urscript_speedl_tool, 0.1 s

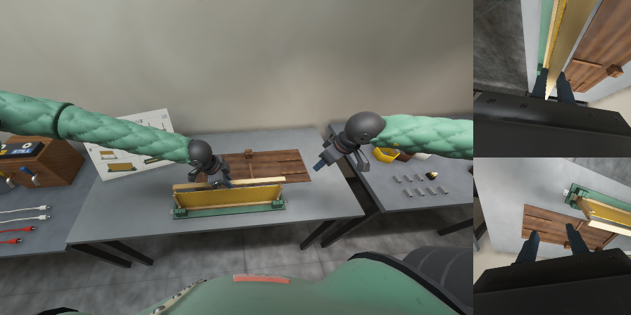R 314 522 400, -12 98 17, -81 0 -58, 50. L -29 610 375, 44 90 4, -9 -1 100, 18. Head -9 50. Camera 807, 0 77 64, 100 0 0

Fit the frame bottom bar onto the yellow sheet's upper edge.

speedl(in_tool([-0.001, 0.001, 0.000, 0.00, 0.00, 0.00]), a=5) # right
rq_move(140) # right
speedl(in_tool([0.013, -0.005, 0.001, 0.00, 0.00, 0.00]), a=5) # left
rq_move(252) # left
set_head([0.00, 0.00])
